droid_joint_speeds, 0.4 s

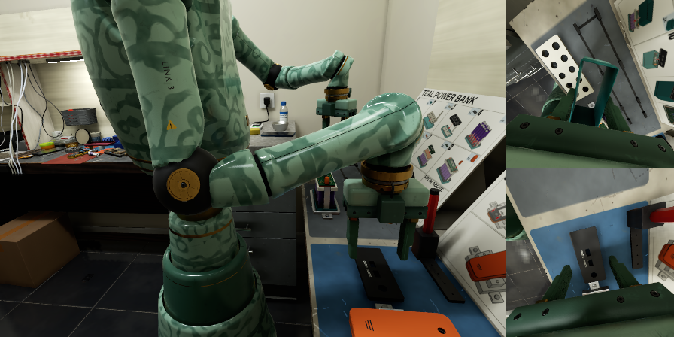R joints 5 15 -7 106 147 132 -120, 360 -275 50, 1 0 -100, 99 -13 1, 68. L joints 47 35 -62 106 95 -120 -42, 407 163 135, 0 0 -100, 62 -79 0, 51. Torso joints 430. Base. Camera 173 -648 338, -3 94 -33, 100 1 -6

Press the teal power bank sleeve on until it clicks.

[0.00, 0.00, 0.00, 0.00, 0.00, 0.00, 0.00, 0.38, 0.27, -0.44, -0.39, 0.14, 0.22, -0.24, 1.83, 0.62, 0.000, 0.000, 0.000, 0.000]
